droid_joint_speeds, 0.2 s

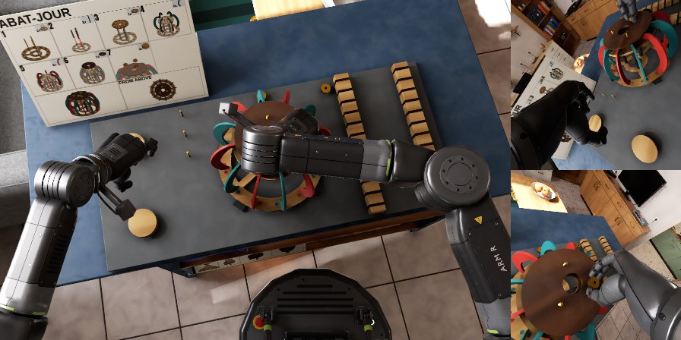R joints 93 -15 -93 68 62 -109 122, 470 124 208, 0 0 -100, 73 -69 0, 21, tips 16 28 124, 25 63 125, 6 65 125, -10 42 57, -22 41 52. L joints 103 92 -101 105 104 -57 -23, 404 434 212, 0 0 -100, -84 54 0, 41, tips 16 -9 117, 15 -86 118, 6 -43 74, -10 -41 66, -22 -39 59. Torso joints 323. Base. Camera 138 191 1165, 27 1 -96, 0 -100 -1

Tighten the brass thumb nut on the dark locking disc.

[0.13, 0.63, -0.13, 1.02, -0.25, 1.01, -1.27, 0.72, 0.000, -0.013, 0.000, 0.001, 0.016, 0.001, 0.000, 0.018, 0.001, 0.000, 0.000, 0.000, 0.000, 0.000, 0.000, 0.00, 0.00, -0.01, -0.01, 0.01, 0.01, -0.01, 0.58, 0.000, 0.000, 0.000, 0.000, 0.000, 0.000, 0.000, 0.000, 0.000, 0.000, 0.000, 0.000, 0.000, 0.000, 0.000, 0.002, 0.000, 0.000, 0.00]
